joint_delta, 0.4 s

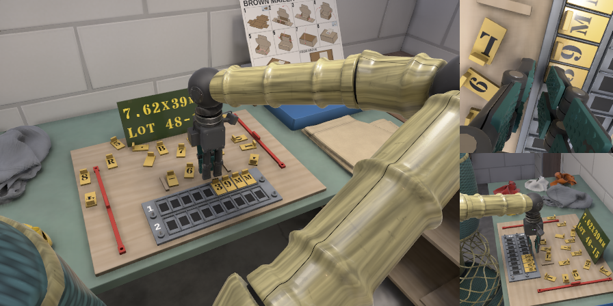R joints 123 40 59 118 -71 -72 -57, 633 -120 67, 0 0 -100, -82 -57 0, 16. Torso joints 498. Base. Camera -9 -295 632, 78 15 -61, 20 -98 2

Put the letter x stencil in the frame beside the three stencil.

R471429489346539501611500 B500500500
